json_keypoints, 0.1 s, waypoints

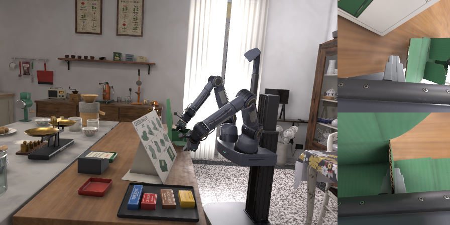R 535 -112 22, 60 11 -79, -1 -99 -14, 2. L 529 298 42, 19 -70 -69, -2 -71 71, 0. Base. Camera 866 1660 463, -16 -98 -15, -99 15 6
{"right": {"points": [463.4, -124.3, 116.6, 535.6, -100.5, 23.1, 535.4, -122.6, 20.0]}, "left": {"points": [506.8, 381.8, 124.4, 528.9, 290.9, 48.6, 529.4, 305.1, 34.5]}, "base": [0.0, 0.0, 0.000]}

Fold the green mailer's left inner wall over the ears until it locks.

{"right": {"points": [465.3, -123.9, 115.2, 538.2, -101.3, 22.1, 538.1, -121.1, 19.3]}, "left": {"points": [506.8, 381.4, 125.3, 528.8, 290.7, 49.2, 529.3, 305.0, 35.0]}, "base": [0.1, 0.1, 0.000]}
